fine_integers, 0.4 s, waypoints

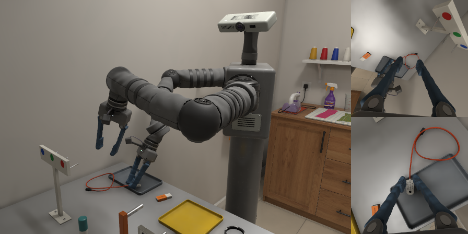R 454 258 28, 36 35 -87, 65 -76 -4, 20. L 485 388 233, 31 -9 -95, 95 -1 31, 40. Camera 49 1190 593, 22 -94 -27, -97 -24 1
45370,25838,2767,-26717,-9710,-6947,2023,48520,38839,23255,20391,19884,2393,4015

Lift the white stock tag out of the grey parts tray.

45998,27668,8736,-27369,-3823,-4822,3,48526,38814,23226,20393,19882,2392,4015
